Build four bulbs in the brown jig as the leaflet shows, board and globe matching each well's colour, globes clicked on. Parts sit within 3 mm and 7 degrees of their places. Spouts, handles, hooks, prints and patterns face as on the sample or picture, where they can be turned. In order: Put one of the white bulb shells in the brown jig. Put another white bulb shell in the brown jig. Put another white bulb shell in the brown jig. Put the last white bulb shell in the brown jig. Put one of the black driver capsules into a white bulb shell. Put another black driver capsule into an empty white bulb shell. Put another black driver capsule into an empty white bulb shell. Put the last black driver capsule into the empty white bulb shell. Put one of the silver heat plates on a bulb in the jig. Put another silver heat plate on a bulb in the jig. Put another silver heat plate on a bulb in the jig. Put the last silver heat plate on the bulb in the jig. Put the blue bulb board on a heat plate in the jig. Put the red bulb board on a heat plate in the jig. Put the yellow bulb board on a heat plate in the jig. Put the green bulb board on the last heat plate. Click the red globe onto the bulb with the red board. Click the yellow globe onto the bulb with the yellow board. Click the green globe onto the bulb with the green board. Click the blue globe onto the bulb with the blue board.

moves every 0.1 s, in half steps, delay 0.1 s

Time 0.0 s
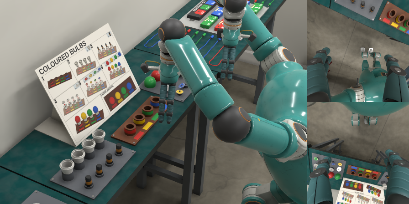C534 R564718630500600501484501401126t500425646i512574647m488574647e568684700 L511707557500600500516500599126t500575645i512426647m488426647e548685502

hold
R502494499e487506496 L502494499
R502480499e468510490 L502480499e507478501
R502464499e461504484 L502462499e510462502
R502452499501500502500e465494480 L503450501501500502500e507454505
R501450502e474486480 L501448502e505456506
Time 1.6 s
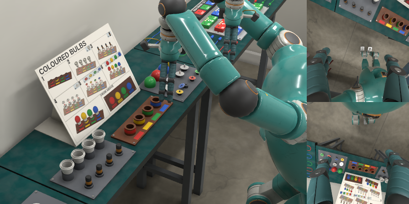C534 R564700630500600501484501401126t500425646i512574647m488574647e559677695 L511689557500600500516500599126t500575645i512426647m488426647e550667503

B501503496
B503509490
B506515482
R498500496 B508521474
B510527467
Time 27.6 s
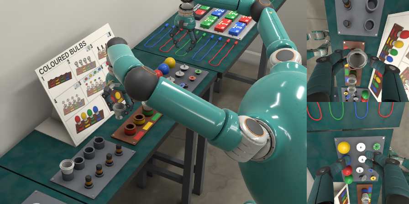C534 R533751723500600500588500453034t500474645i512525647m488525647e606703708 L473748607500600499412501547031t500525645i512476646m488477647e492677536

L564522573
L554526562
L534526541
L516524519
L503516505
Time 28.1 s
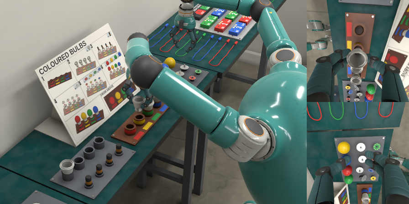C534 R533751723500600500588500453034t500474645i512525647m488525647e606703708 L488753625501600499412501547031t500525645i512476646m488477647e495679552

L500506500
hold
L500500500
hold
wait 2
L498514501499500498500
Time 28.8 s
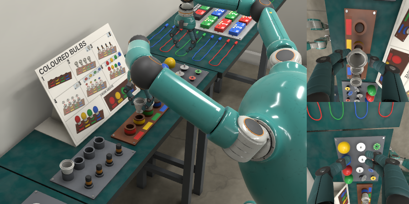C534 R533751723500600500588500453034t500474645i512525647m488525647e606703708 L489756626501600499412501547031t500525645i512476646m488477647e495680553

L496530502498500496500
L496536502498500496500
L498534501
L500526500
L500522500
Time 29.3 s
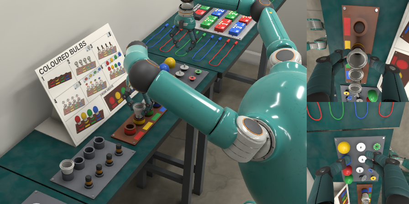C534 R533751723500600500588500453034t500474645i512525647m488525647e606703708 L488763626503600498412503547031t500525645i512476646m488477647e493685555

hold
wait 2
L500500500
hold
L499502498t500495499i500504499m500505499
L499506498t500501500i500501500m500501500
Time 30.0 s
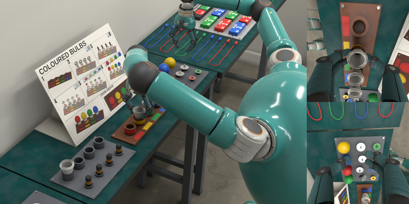C534 R533751723500600500588500453034t500474645i512525647m488525647e606703708 L488765626503600498412503547032t500525645i512476646m488476647e493686555

L500506500t500501500i500498500m500498500
Lt500502500i500497500m500497500
Lt500503500i500496500m500496500
Lt500508500i500492500m500491500
Lt500513500i500487500m500486500
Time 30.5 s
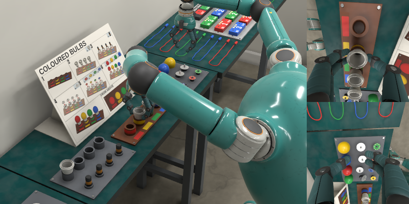C534 R533751723500600500588500453034t500474645i512525647m488525647e606703708 L488766626503600498412503547039t500529645i512473646m488473647e493686555

hold
L500496500
L500484500
L500466500
L500444500e512470492
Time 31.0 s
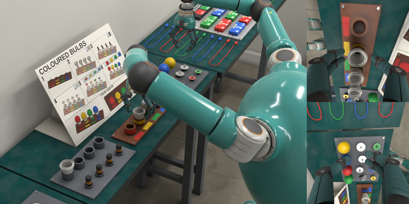C534 R533751723500600500588500453034t500474645i512525647m488525647e606703708 L488764626503600498412503547063t500541645i512461646m488460647e493685555

L490434489e510466484
L468440460e497472459
L448456434e487480435
L438474417500500500500
L434486415
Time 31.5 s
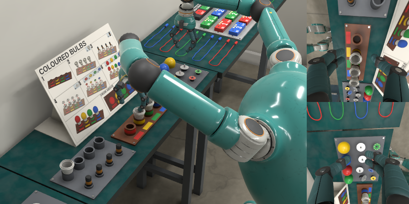C534 R533751723500600500588500453034t500474645i512525647m488525647e606703708 L480749616503600499412503547063t500541645i512461646m488460647e493678546

L434494415
L434498415501500502500
L434500415
L434500415e495508437
L431502414e500506442
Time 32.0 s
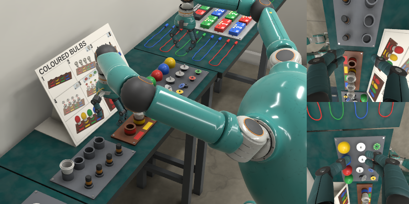C534 R533751723500600500588500453034t500474645i512525647m488525647e606703708 L463748592502600500412502547063t500541645i512461646m488460647e490680525

L432504416499500503500
L434506415
L434510415
L432512416501500502500
L434514419
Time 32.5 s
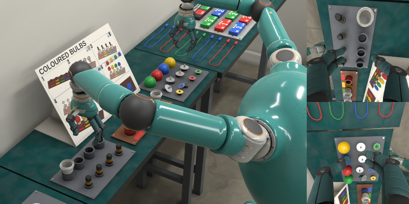C534 R533751723500600500588500453034t500474645i512525647m488525647e606703708 L445750569501600500412501547063t500541645i512461646m488460647e489683510

L441520424
L453522439e499512485
L472524463
L487520484
L495512496
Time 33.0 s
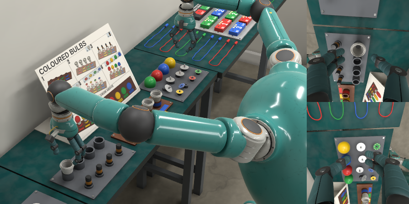C534 R533751723500600500588500453034t500474645i512525647m488525647e606703708 L433755553500600500412500547063t500541645i512461646m488460647e489688504

L498504501
hold
hold
L500500500
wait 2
L500510500t500495500i500505500m500505500
L498522501
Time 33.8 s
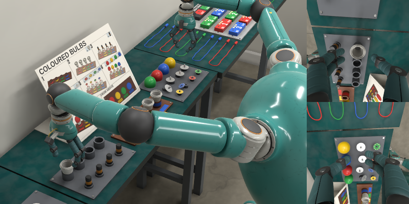C534 R533751723500600500588500453034t500474645i512525647m488525647e606703708 L432756553500600500412500547063t500541645i512461646m488460647e489689504

L497532499t500495500i500505500m500505500
L499536498t500495500i500505500m500505500
L500530500t500495500i500505500m500505500
L500520500t500495500i500505500m500505500
L500510500t500495500i500505500m500505500
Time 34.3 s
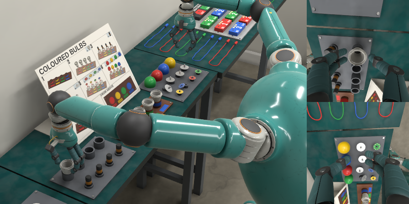C534 R533751723500600500588500453034t500474645i512525647m488525647e606703708 L432764552500600500412500547049t500533645i512467646m488467647e488692504

Lt500495500i500505500m500506500
L500500500t500495500i500505500m500506500
Lt500495500i500504500m500506500
Lt500498500i500504500m500506500
Li500501500m500502499
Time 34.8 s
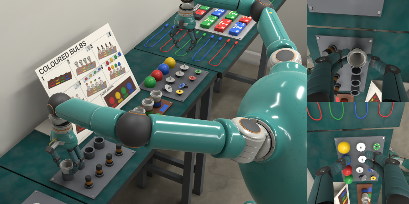C534 R533751723500600500588500453034t500474645i512525647m488525647e606703708 L432765553500600500412500547036t500527646i512474646m488474647e488692504

L500498500t500494498i500503499m500505498
L500482500t500489497i500506499m500507498
L500460500t500488496i500507498m500508497
L500432500i500508498m500509498
L503418505t500489497m500510498
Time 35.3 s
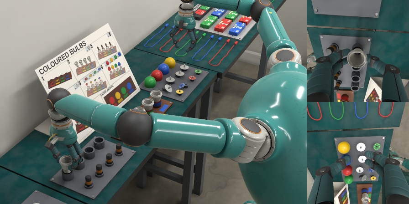C534 R533751723500600500588500453034t500474645i512525647m488525647e606703708 L432759552500600500412500547033t500525645i512475646m488475646e488691504

L521426528t500492498i500507498m500509498
L542450552t500493499i500505499m500507499e510468515
L558474569
L566490576m500507498
L569500582
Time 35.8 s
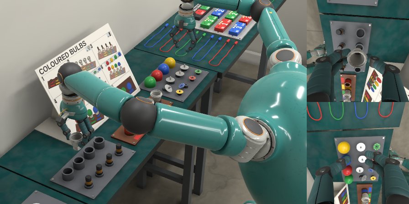C534 R533751723500600500588500453034t500474645i512525647m488525647e606703708 L442745564500600500412500547034t500526646i512475646m488475647e490683506

L568504580
L568506580e500484545
L568506580499500498500e502482553
L568508580e501488555
L570512579e502492557
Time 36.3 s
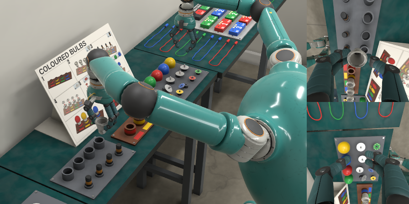C534 R533751723500600500588500453034t500474645i512525647m488525647e606703708 L460746587500600499412501547034t500526646i512475646m488475647e490679517

L568514580e504492561
L567516578e506494564
L561522572e506500560
L551526561e505506554
L532526540e503508537
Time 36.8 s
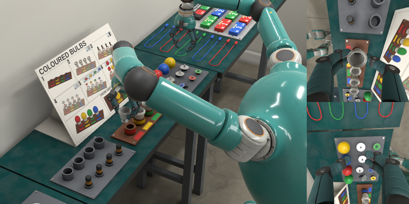C534 R533751723500600500588500453034t500474645i512525647m488525647e606703708 L477751607500600499412501547034t500526646i512475646m488475647e491678534

L515524517e500508518
L505516504e498506505
L501506502502500499500e498502501
hold
hold
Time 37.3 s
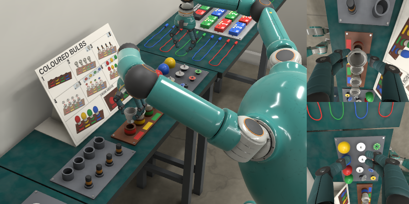C534 R533751723500600500588500453034t500474645i512525647m488525647e606703708 L480756612501600500412501547034t500526646i512475646m488475647e491679540

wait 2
L499512498498500501500
L497526499496500502500
L497530499
L499528498
L500524500
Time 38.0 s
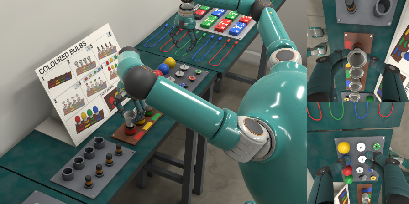C534 R533751723500600500588500453034t500474645i512525647m488525647e606703708 L480760611500600498412501547034t500526646i512475646m488475647e491681541

L500518500
L500510500
hold
hold
hold
L500504500t500496499i500503500m500503500
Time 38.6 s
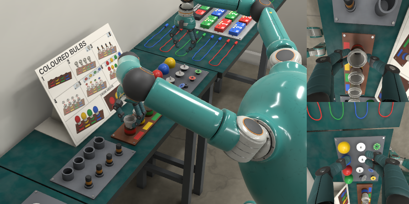C534 R533751723500600500588500453034t500474645i512525647m488525647e606703708 L480764611500600498412501547034t500526646i512475646m488475647e490683541

L500508500t500501500i500501500m500501500
Lt500502500i500499500m500499500
Lt500503500i500497500m500497500
Lt500503500i500496500m500496500
Lt500507500i500492500m500492500
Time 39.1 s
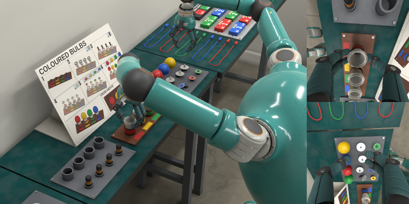C534 R533751723500600500588500453034t500474645i512525647m488525647e606703708 L480765611500600498412501547038t500528646i512474647m488473647e490683542

Lt500507500
hold
L500492500t500502500
L500480500
L500462500i500499500
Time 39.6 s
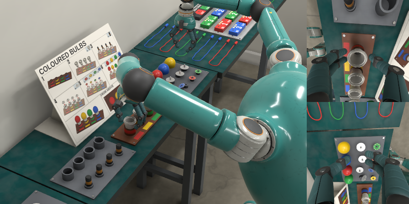C534 R533751723500600500588500453034t500474645i512525647m488525647e606703708 L480764611500600498412501547052t500536646i512466647m488466647e490683541

L500446500
L492448475
L479464441
L471488416502500499500e497488419
L468508406
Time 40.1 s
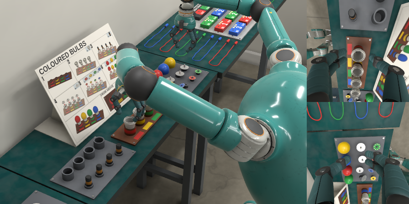C534 R533751723500600500588500453034t500474645i512525647m488525647e606703708 L478753605500600498412501547053t500536646i512466647m488466647e491678534

L472522411502500499500
L477532424
L483534448
L491530473
L498520492
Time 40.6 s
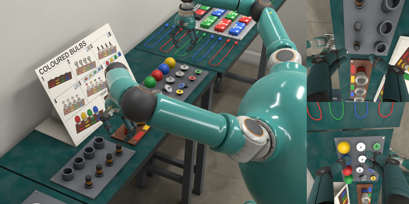C534 R533751722500600500588500453034t500474645i512525647m488525647e606703708 L471759584500600500412500547053t500536646i512466647m488466647e490681514

L499508498
L500502500
hold
hold
L500514500t500495500i500505500m500506500
L499528498
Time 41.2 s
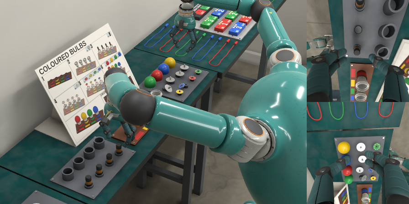C534 R533751723500600500588500453034t500474645i512525647m488525647e606703708 L471761583500600500412500547053t500536646i512466647m488466647e490682513

L499530498t500495500i500505500
L500524500t500494500i500505500m500506500
Lt500494500i500505500m500506500
L500504500t500494500i500505500m500506500
L500500500t500494500i500505500m500506500
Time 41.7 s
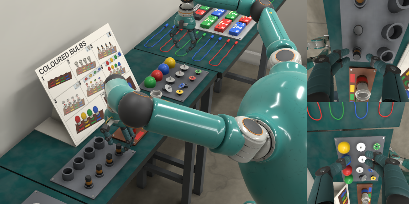C534 R533751723500600500588500453034t500474645i512525647m488525647e606703708 L471768583500600499412500547037t500527646i512473647m488474647e488684514

Lt500494500i500505500m500506500
Lt500494500i500505500m500506500
Lt500494500i500505500m500506500
Lt500494500i500505500m500506500
Lt500494500i500505500m500506500
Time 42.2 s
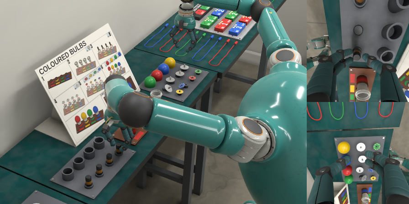C534 R533751723500600500588500453034t500474645i512525647m488525647e606703708 L471768583500600500412500547020t500519646i512480647m488482647e488684514

Lt500494500i500505500m500506500
Lt500499500i500505500m500501500
Li500505500m500501499
Li500503500
Lt500493498i500501499m500506498
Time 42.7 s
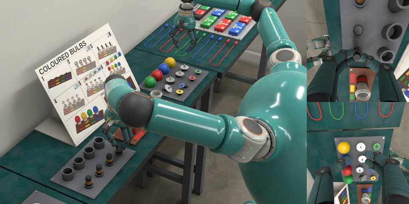C534 R533751723500600500588500453034t500474645i512525647m488525647e606703708 L471768583500600500412500547012t500515646i512486647m488486648e488684514

Lt500490496i500503498m500508497
L500498500m500507498
L500482500t500492497i500504498m500507498
L502464504m500508498e510478497
L507448519i500505498
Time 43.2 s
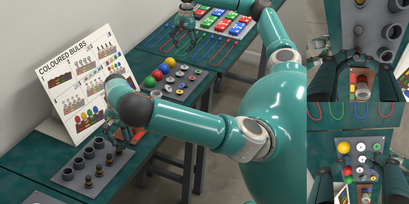C534 R533751723500600500588500453034t500474645i512525647m488525647e606703708 L471765583500600500412500547009t500513646i512486646m488486647e489682514

L518438540
L529444561m500508497
L536456576t500492497
L538466584
L541472589
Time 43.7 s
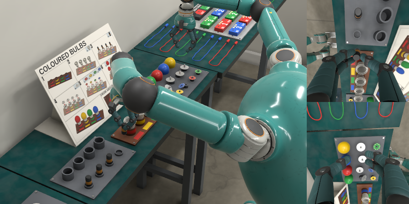C534 R533751723500600500588500453034t500474645i512525647m488525647e606703708 L476752595500600500412500547009t500513646i512486646m488487647e491677523

L543478588m500508497e519486585
L543482588t500491497
L541486589m500509497
L542490591i500506498
L544492590500500500500
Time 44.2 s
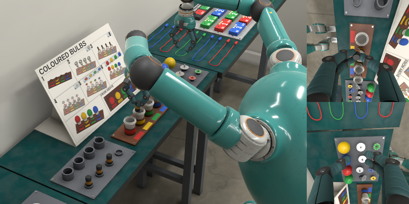C534 R533751723500600500588500453034t500474645i512525647m488525647e606703708 L488746619501600499412501547009t500513646i512486646m488487647e495675546

L544494590t500491496
L542498591
L543502588501500502500
L539508581
L533514569
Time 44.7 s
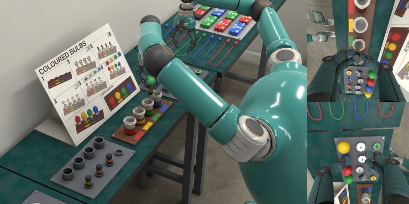C534 R533751723500600500588500453034t500474645i512525647m488525647e606703708 L500746646501600499412501547009t500513646i512486646m488487648e507682574

L520518544
L508520521
L501514506
hold
hold
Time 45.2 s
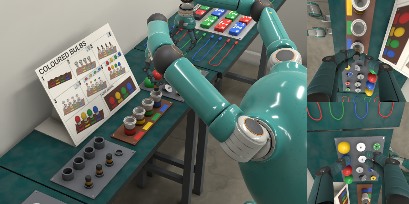C534 R533751722500600500588500453034t500474645i512525647m488525647e606703708 L504750654500600499412501547009t500513646i512486646m488487648e511686580

L500500500
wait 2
L497514499502500495500
L497526499503500492500
L497528499504500494500e489510497
L497524499503500496500e495504498
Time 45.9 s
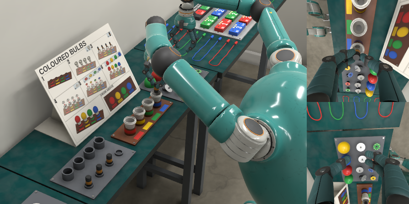C534 R533751723500600500588500453034t500474645i512525647m488525647e606703708 L504752654503600500412503547009t500513646i512486646m488487648e509688580

L500520500501500497500e496508500
L500518500
L500510500m500510496
hold
L500500500
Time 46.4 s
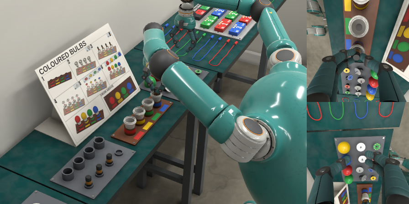C534 R533751723500600500588500453034t500474645i512525647m488525647e606703708 L504758654506600501412504547009t500513646i512486646m488487647e508689579

hold
Lt500493497i500504498m500507497
L500504500t500498499i500502499m500503499
L500506500t500501500i500499500m500499500
Lt500502500i500498500m500498500
Lt500503500i500496500m500497500
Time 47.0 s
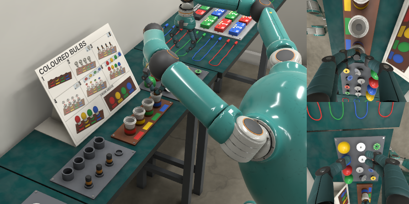C534 R533751723500600500588500453034t500474645i512525647m488525647e606703708 L504758654505600501412504547011t500514646i512486646m488486647e508690579

Lt500504500i500495500m500496500
Lt500511499i500489500m500489499
Li500492500m500491499
L500498500i500495500m500494499
L499482498t500502500m500498500
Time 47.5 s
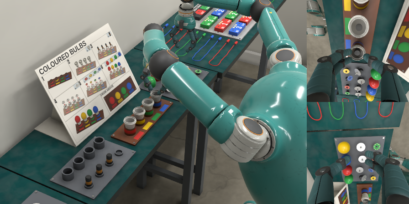C534 R533751723500600500588500453034t500474645i512525647m488525647e606703708 L504758654505600501412504547029t500524645i512477646m488477647e508690579

L496464493
L482464464
L466476430
L455486408
L452494401499500503500
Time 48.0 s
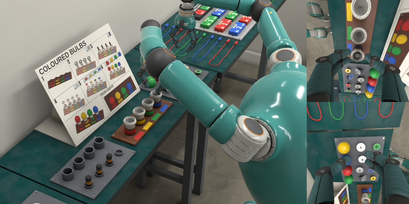C534 R533751723500600500588500453034t500474645i512525647m488525647e606703708 L500752647505600501412504547033t500526645i512475646m488475647e504684571

L454498400
L454500402e469478408
L452502401498500501500
L452504401
L452506401498500501500
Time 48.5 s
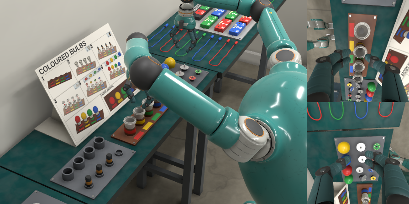C534 R533751723500600500588500453034t500474645i512525647m488525647e606703708 L487751620503600501412502547033t500526645i512475646m488475647e494678546

L453508403499500503500
L454510402
L454510400498500501500e496504417
L453514403496500502500e500506421
L455516406e503512422
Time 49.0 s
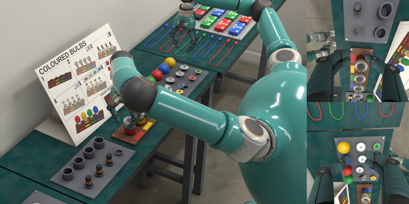C534 R533751723500600500588500453034t500474645i512525647m488525647e606703708 L475753593501600501412501547033t500526645i512475646m488475647e490678520

L457522412e503518427
L462526421e504520437
L475528446e502516461
L486526473
L495516494
